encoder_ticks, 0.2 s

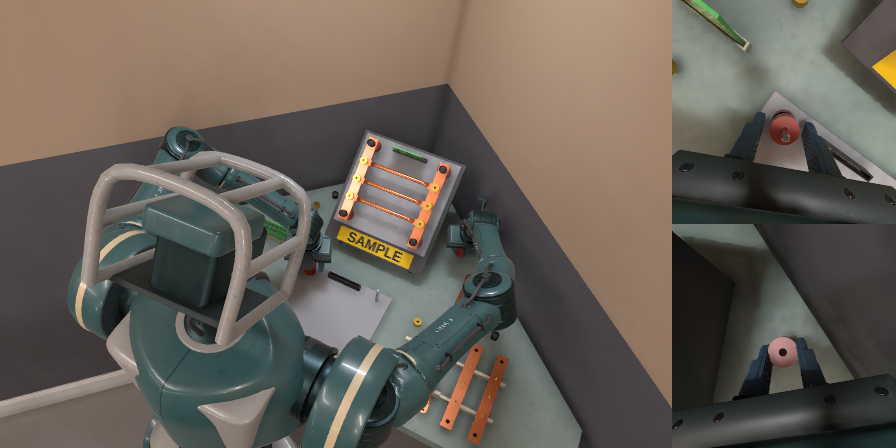R joints 83 23 -117 45 -70 42 -6, 676 -227 36, 35 16 -92, 41 -91 0, 29. L joints 91 21 -121 101 73 -62 110, 440 90 32, 16 7 -98, 41 -91 0, 46. Torso joints 483. Base. Camera -228 -315 1178, 56 28 -78, 47 -88 2
2989,2308,717,2556,1253,2526,1975,29,3082,2289,667,3194,2881,1337,3302,46,483,0,0,2048

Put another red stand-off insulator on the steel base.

3060,2390,677,2728,1215,2509,2031,0,3101,2298,678,3211,2897,1322,3295,46,483,0,0,2048
